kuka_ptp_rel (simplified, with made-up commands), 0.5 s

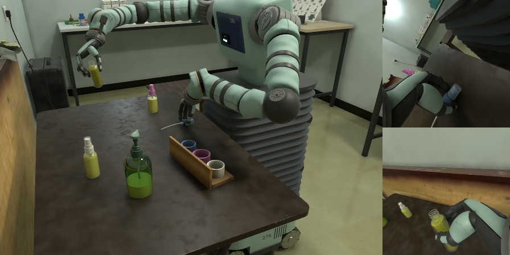R joints 90 47 -68 83 -108 52 -120, 631 -5 951, -19 70 -69, 97 2 -24, 25, tips 11 19 104, 18 56 106, 3 57 106. L joints 39 58 -53 133 73 -64 -3, 348 96 754, 17 0 -98, 0 100 0, 23, tips 13 -22 104, 20 -58 105, 5 -57 105. Torso joints 177. Base. Camera 716 1052 1235, -34 -83 -44, -92 38 -1

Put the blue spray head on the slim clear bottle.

R: GRIP(10.4)
L: GRIP(4.7)
L: SET_thumb({thumb_x 0.6, thumb_y -9.1, thumb_z -2.1})
L: SET_index({index_x 0.0, index_y 3.8, index_z 0.1})
L: SET_middle({middle_x 0.0, middle_y 4.7, middle_z -1.0})
